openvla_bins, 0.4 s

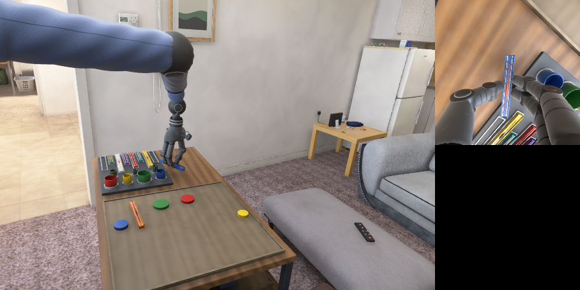R -202 79 1326, -11 94 33, -56 22 -80, 14, tips 0 -19 176, 15 18 178, -15 17 178. Base. Camera 616, 5 -93 -35

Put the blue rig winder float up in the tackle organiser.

81 108 176 120 178 149 0 128 128 128 128 128 128 128 128 128 128 128 128
